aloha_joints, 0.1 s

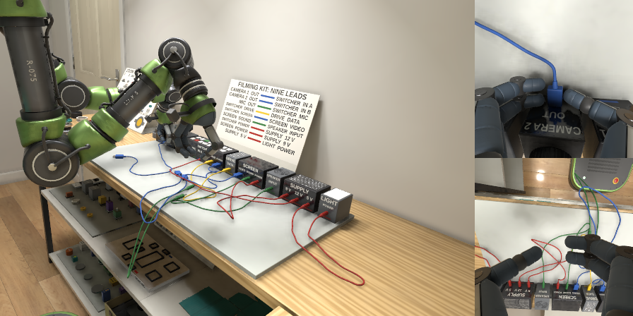R joints 16 -3 138 -38 -110 -137, 372 -369 176, 0 0 -100, -17 98 0, 28, tips 0 -23 130, 12 22 131, -12 22 131. L joints -11 28 70 -35 -99 -89, 635 162 28, 1 -10 -99, 9 99 -10, 23, tips 0 21 128, 12 -19 130, -12 -19 130. Torso joints 672. Base. Camera -102 -966 447, 68 66 -33, 71 -70 7
[-0.192, 0.485, 1.223, -0.603, -1.720, -1.549, 0.18, 0.000, 0.021, 0.128, 0.012, -0.019, 0.130, -0.012, -0.019, 0.130, 0.277, -0.052, 2.402, -0.661, -1.918, -2.394, 0.22, 0.000, -0.023, 0.130, 0.012, 0.022, 0.131, -0.012, 0.022, 0.131, 0.672, 0.000, 0.000, 0.000]

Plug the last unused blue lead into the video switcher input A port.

[-0.192, 0.482, 1.235, -0.604, -1.727, -1.553, 0.19, 0.000, 0.021, 0.129, 0.012, -0.020, 0.130, -0.012, -0.020, 0.130, 0.276, -0.051, 2.402, -0.662, -1.919, -2.394, 0.22, 0.000, -0.023, 0.130, 0.012, 0.022, 0.131, -0.012, 0.022, 0.131, 0.672, 0.000, 0.000, 0.000]
